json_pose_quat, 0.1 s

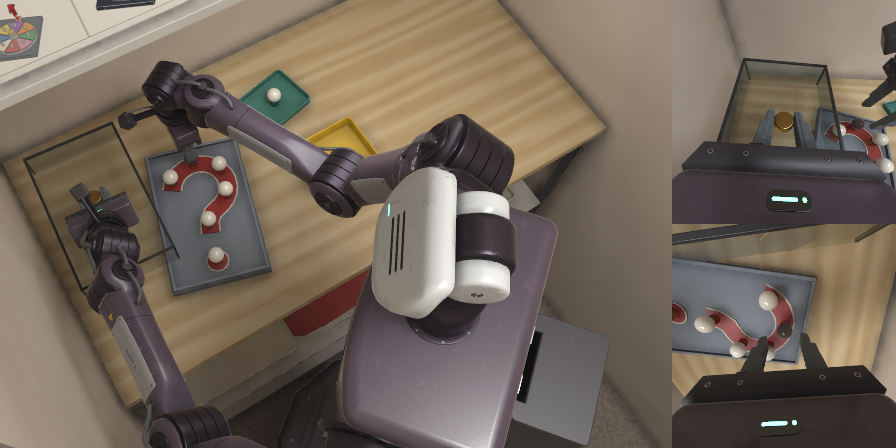R 588 -339 115, -1 0 -100, 74 -67 -1, 46. L 674 -152 175, 60 -55 -58, -67 -74 0, 27. Base. Camera 114 255 1406, 9 -38 -92, -94 -34 4
{"right": {"position": [0.588, -0.339, 0.115], "rotation": [0.002, -0.914, -0.407, 0.002], "gripper": 0.046}, "left": {"position": [0.674, -0.152, 0.175], "rotation": [0.166, 0.830, -0.319, 0.427], "gripper": 0.027}, "base": [0.000, 0.000, 0.000]}

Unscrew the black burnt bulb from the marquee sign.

{"right": {"position": [0.587, -0.340, 0.109], "rotation": [0.002, -0.913, -0.407, 0.002]}, "left": {"position": [0.674, -0.152, 0.176], "rotation": [0.166, 0.829, -0.319, 0.428], "gripper": 0.000}}
